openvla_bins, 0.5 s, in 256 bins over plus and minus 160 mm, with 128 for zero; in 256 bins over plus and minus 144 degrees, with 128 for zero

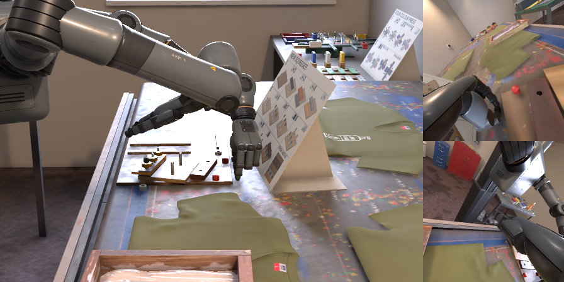R -84 24 1405, -3 94 35, -79 -24 57, 28, tips 58 103 74, 33 143 96, 6 153 101, -22 145 97. L 71 81 1784, -8 96 25, -27 -26 93, 2, tips 17 -32 124, 24 -57 124, 6 -44 68, -13 -41 60. Base. Camera 657, 0 -95 -32

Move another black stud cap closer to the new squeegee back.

128 128 128 128 128 128 76 128 128 128 128 128 128 128 128 128 128 128 128 120 107 130 126 131 126 3 127 130 129 128 126 128 128 128 132 128 128 130 128 128 128
